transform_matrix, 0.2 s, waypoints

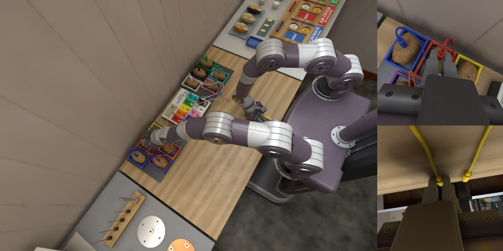R 221 -9 18, -70 0 -71, -1 -100 1, 12. L 675 405 113, 68 23 -70, 31 -95 -1, 11. Base. Camera 229 487 1017, 30 -26 -92, -83 -54 -12
right matrix: 0.712 -0.010 -0.702 0.221 -0.012 -1.000 0.001 -0.009 -0.702 0.008 -0.712 0.018; gripper: 0.012
left matrix: 0.664 0.309 0.681 0.675 0.208 -0.951 0.229 0.405 0.718 -0.010 -0.695 0.113; gripper: 0.011
base: 0.000 0.000 0.000

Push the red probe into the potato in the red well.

right matrix: 0.716 -0.009 -0.698 0.220 -0.013 -1.000 -0.001 -0.010 -0.698 0.010 -0.716 0.017; gripper: 0.000
left matrix: 0.664 0.309 0.681 0.674 0.208 -0.951 0.229 0.404 0.719 -0.010 -0.695 0.128; gripper: 0.000
